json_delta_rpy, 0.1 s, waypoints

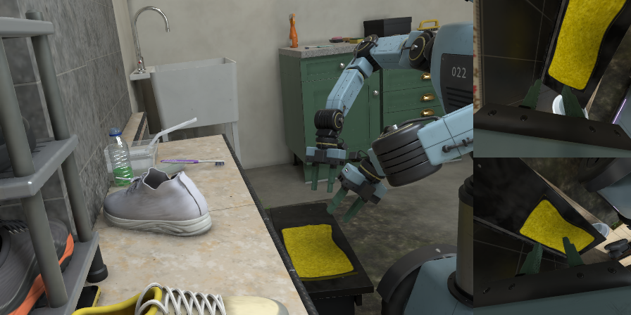R 294 -373 550, 24 25 -94, -71 70 0, 41. L 322 -155 563, 60 -13 -79, -79 2 -61, 40. Camera 677 831 1048, -10 -95 -29, -98 14 -11

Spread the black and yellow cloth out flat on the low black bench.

{"done": true}
